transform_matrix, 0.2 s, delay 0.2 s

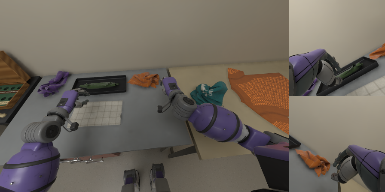R 489 -144 922, 55 -1 -83, 83 5 55, 18, tips 15 30 125, 24 63 125, 7 63 126, -10 40 66. L 449 273 922, 57 -14 -81, -82 0 -57, 16, tips 15 -31 124, 24 -62 125, 6 -63 125, -10 -40 66. Base. Head -5 55. Camera 142 -6 1341, 57 -5 -82, -9 -100 0
right matrix: -0.036 0.833 0.552 0.489 0.999 0.047 -0.006 -0.144 -0.030 0.551 -0.834 0.922; gripper: 0.018; thumb: 0.015 0.030 0.125; index: 0.024 0.063 0.125; middle: 0.007 0.063 0.126; ring: -0.010 0.040 0.066
left matrix: -0.083 -0.819 0.568 0.449 -0.990 0.002 -0.142 0.273 0.115 -0.574 -0.811 0.922; gripper: 0.016; thumb: 0.015 -0.031 0.124; index: 0.024 -0.062 0.125; middle: 0.006 -0.063 0.125; ring: -0.010 -0.040 0.066
base: 0.000 0.000 0.000
head: -0.086 0.958

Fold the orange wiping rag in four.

right matrix: 0.060 0.889 0.454 0.532 0.998 -0.051 -0.033 -0.095 -0.006 0.456 -0.890 0.916; gripper: 0.019; thumb: 0.015 0.029 0.124; index: 0.024 0.064 0.125; middle: 0.007 0.064 0.126; ring: -0.010 0.039 0.066
left matrix: -0.083 -0.819 0.568 0.450 -0.990 0.002 -0.143 0.273 0.116 -0.574 -0.811 0.922; thumb: 0.015 -0.031 0.125
